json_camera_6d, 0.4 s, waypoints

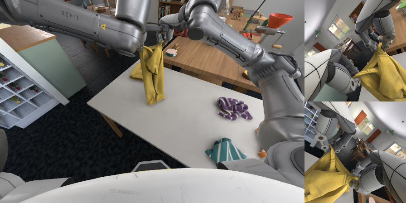R 51 -287 504, -11 36 93, -67 -71 20, 0, tips 18 46 133, 26 60 136, 7 60 136, -11 54 131. L -57 -249 474, -12 36 92, 4 93 -36, 0, tips 18 -47 132, 24 -61 135, 6 -60 135, -11 -57 131. Base. Camera 1412, 0 -60 -80
{"right": {"position": [0.051, -0.287, 0.504], "rotation": [-0.731, 0.603, -0.320, -0.674, -0.712, 0.199], "gripper": 0.000, "thumb": [0.018, 0.046, 0.133], "index": [0.026, 0.060, 0.136], "middle": [0.007, 0.060, 0.136], "ring": [-0.011, 0.054, 0.131]}, "left": {"position": [-0.057, -0.249, 0.474], "rotation": [0.992, 0.007, 0.125, 0.040, 0.931, -0.363], "gripper": 0.000, "thumb": [0.018, -0.047, 0.132], "index": [0.024, -0.061, 0.135], "middle": [0.006, -0.060, 0.135], "ring": [-0.011, -0.057, 0.131]}, "base": [0.000, 0.000, 0.000]}

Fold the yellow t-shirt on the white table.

{"right": {"position": [0.026, -0.306, 0.457], "rotation": [-0.866, 0.464, -0.185, -0.497, -0.839, 0.224], "gripper": 0.000, "thumb": [0.019, 0.063, 0.126], "index": [0.023, 0.048, 0.131], "middle": [0.006, 0.054, 0.133], "ring": [-0.011, 0.054, 0.131]}, "left": {"position": [-0.089, -0.289, 0.443], "rotation": [0.981, 0.192, 0.002, -0.183, 0.938, -0.295], "gripper": 0.000, "thumb": [0.019, -0.060, 0.126], "index": [0.023, -0.050, 0.131], "middle": [0.006, -0.056, 0.132], "ring": [-0.011, -0.057, 0.131]}, "base": [0.000, 0.000, 0.000]}
